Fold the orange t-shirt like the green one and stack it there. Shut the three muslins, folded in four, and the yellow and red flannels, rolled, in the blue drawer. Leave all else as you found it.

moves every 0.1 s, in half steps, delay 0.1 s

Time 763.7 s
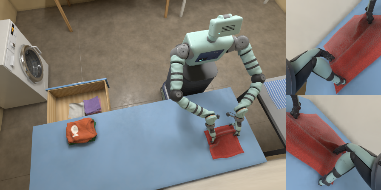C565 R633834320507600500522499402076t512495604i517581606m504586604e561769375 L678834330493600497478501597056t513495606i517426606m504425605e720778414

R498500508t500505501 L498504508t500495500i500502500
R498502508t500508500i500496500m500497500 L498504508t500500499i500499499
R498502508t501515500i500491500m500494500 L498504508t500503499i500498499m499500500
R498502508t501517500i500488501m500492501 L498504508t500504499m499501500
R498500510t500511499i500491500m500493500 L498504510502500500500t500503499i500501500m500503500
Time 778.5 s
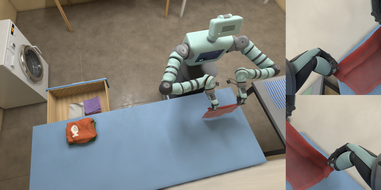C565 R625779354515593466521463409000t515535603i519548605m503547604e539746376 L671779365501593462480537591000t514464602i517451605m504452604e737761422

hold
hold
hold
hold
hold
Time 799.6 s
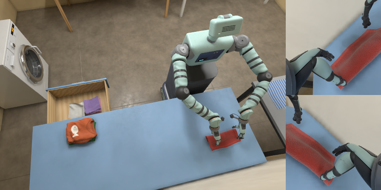C565 R636824311511599499522497402071t513498605i518581606m504582605e567753372 L677824322490599495478503597073t512503605i518418606m503418605e718762407

R502518511502498498500 L494520511502500502500
R500518508502500498500 L494518509
R499520506 L494518507
R499520504 L497520505
R499516504 L499518504
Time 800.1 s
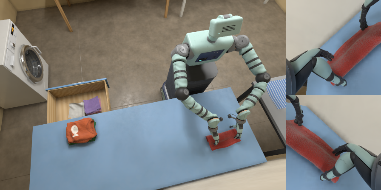C565 R637830313512599501522498403071t513498605i518581606m504582605e568757372 L676830324489599496478502598073t512503605i518418606m503418605e717765408

R500512502 L500512502
R500510502 L500508502
R499508504t500501500i500498500m500498500 L499508504t500499500i500502500m500503500
R500502502502500500500t500502500i500499500m500499500 L500504502502500500500t500498500i500501500m500501500
R500498500t500506501i500496501m500498500 Lt501494501i500504501m500502500
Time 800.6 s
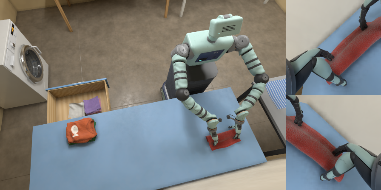C565 R637833313512599502522499402069t513498605i518580606m504581605e569759372 L676833324489599496478501598071t512502605i518419606m503419605e716767408

Rt500503500i500497500m500496500 L500496500t500497500i500503500m500504500
R500496502t500503500m500495500 L500496500t500497500i500504500m500505500
R500496500t500501499m500495500 L500496500t500499499i500502499m500505500
Rt500501500i500498500m500495500 L500496500t500498499i500503499m500505500
R500496500t500502500i500497500m500495500 L500494500t500498500i500504500m500505500
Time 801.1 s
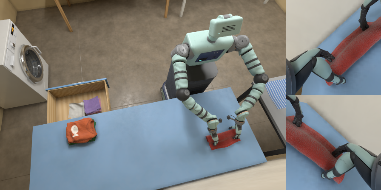C565 R637833312512599502522499403061t513503605i518577606m504575605e569759372 L676833323489599497478501598061t513498605i518424605m503425605e715767408

R500494500t500504500i500494500m500495500 L500494500t500496500i500505500m500505500
R500492500t500503500i500497500m500495500 L500494500t500495500i500506500m500505500
Rt500505500i500495500m500495500 L500494500t500493500m500505500
R500494502t500503500m500495500 L500494500t500496500i500505500m500505500
R500494502t500505500i500495500m500495500 L500492500t500496500i500505500m500505500
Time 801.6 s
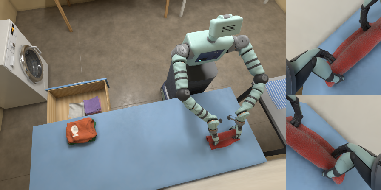C565 R637832311512599502522499403049t513507605i518570606m504568606e570759372 L676832322488599497478501598047t513491605i518431605m503432605e715767407

R498494500t500508500m500495500 Lt500496500i500505500m500505500
R498494500t500505500i500496500m500495500 L500494500t500496500i500505500m500505500
R500494500i500495500m500496500 L500494500t500496500i500505500m500505500
R500494500t500504500i500494500m500494500 L500494500t500494500i500505500m500505500
R500492500i500494500 L500494500t500496500i500505500m500504500
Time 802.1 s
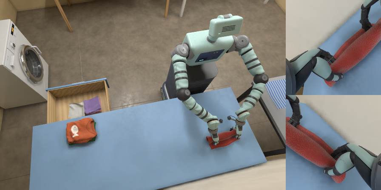C565 R637832311512599502522499403036t513513605i518564606m504561606e570759372 L676832322489599497478501598035t513486605i518438605m503439605e715767407

Rt500505500i500493500m500494500 L500492500t500495500i500505500m500505500
R500494502t500506500i500493500 Lt500495500i500505500m500504500
R500494502t500508500i500493500m500495500 L500494500t500493500i500505500m500505500
R500494500t500511500i500493500m500494500 L500494500t500489500i500505500m500506500
R500494500t500506499 L500494500t500495500i500505500m500506500
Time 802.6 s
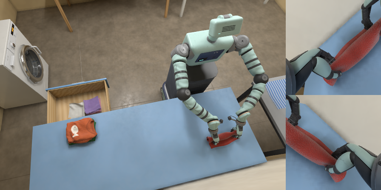C565 R637831310512599502522499403018t513523605i518554606m504553606e571759372 L677831321489599497478501598020t513478605i518446605m503446606e715766407

Rt500506499i500496499 L500494502502500500500t500495500i500504500
Rt500505499i500494499m500497499 L500496502t500497499m500502499
Rt500509498i500493498m500497499 Lt501492498i500505499m500503499
Rt501512496i500492497m500496498 Lt501487496i500507497m500504498
Rt501511497 L499496504m500505498
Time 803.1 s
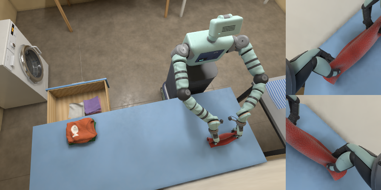C565 R638831310512599502522499403008t513528604i518548605m504550605e571759372 L677831321488599498478500598009t513472604i518451605m503450605e714766406

Rt501507498i500495499m500497499
hold
Li499505499
R499494504t500505499i499496499
R497488503t500504499i499497499 L500488502e497492495
R497480505t500503499 L500480502498500500500e501486496
R498470508i500498499 L500470500t501490497
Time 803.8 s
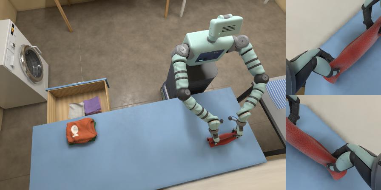C565 R637829310512599502522499403009t513527605i518548606m504549605e570757372 L677829321488599497478500598008t513472604i517451605m503451605e715764406

R498460510t500503499m500499499e495472497 L500460500498500500500
R495450513498502500500m500499500 L499452506496500499500
R497444516496502499500t500503500 L498444510494500501500i500506498
R496442520492500498500 L497442514490500498500
R495442521490498498500 L496444520488500497500
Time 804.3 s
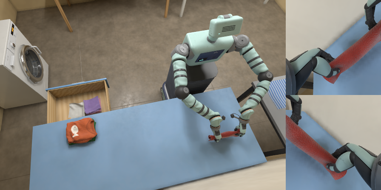C565 R637816313513599498521495402010t513526605i518549605m504550606e564748371 L676816322489599492478506597008t513471604i518451605m503450605e720758407

R495444523488500497500 L494446527488500497500
R494448529486500497500 L493446531486500497500i500505498
R492454537486500497500 L492452537486500497500t501491497
R491458541486500497500 L489460543488502497500
R489466541488500497500 L489468541488502497500
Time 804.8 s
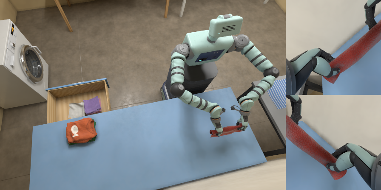C565 R635803321516598485521482404010t513527605i518549605m504550606e555741372 L674803330492597479479519596008t513471604i518450605m503450605e728753412

R490476535492500498500e483486504 L492476535490500498500i499506498e516490512
R494484527494500499500t500502499 L494482529494500499500t501491497
R495488521496500499500 L495488521496500499500
R497494512498500500500
Ri500498500 L499496504
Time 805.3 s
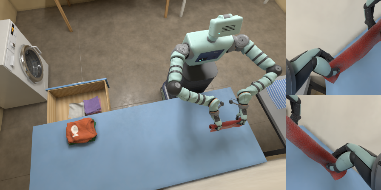C565 R634799327517596480521476405010t513526605i518549605m504550606e551739373 L673800336493596473479525595008t513471604i517450605m503450605e731752415

hold
hold
R499496504
hold
hold
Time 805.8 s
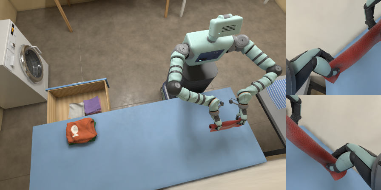C565 R634799327517596480521477405009t513527605i518548606m504549606e551739373 L673800336493596474479524595008t513471604i517450605m503450605e731752415

hold
hold
Rt500505499i500497499m500498499
Rt500509498i499494498m500497499
Rt501513496i499492497m500495498
Rt501513496i499492497
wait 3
B498496500
B495490500
B491484500
B488478501
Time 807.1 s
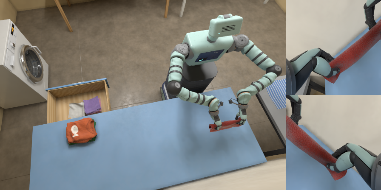C565 R632800328517597480521477405007t513528604i518547605m504548605e547739374 L671800337492596474479524595008t513471604i517450605m503450605e727751416

B484471501
B481466500
B479461500
B476456501
B474451501
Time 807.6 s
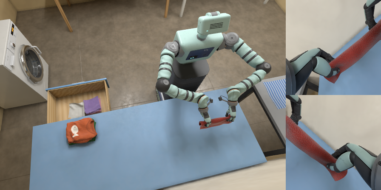C565 R611799334517597480521477405007t513528604i518547605m504548605e526739380 L651800343493596474479524595008t513471604i517450605m503450605e705751422

B472447501
B470444501
B468442501
B467440501
B467439501
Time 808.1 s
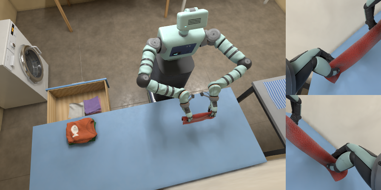C565 R578799343517597480522477405007t513528604i518547605m504548605e492739390 L618800353493596474478524595008t513471604i517450605m503450605e671751433

B466438501
B466438501
B467439501
B468440501
B469442501
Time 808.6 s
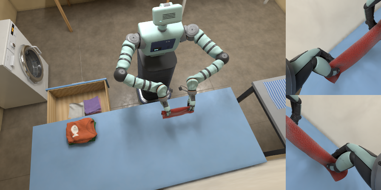C565 R541799354517596480522477405007t513528604i518547605m504548605e455739400 L581799364493596474478524594008t513471604i517450605m503450605e634752443

B470445501
B472448501
B474452501
B476457501
B479461501
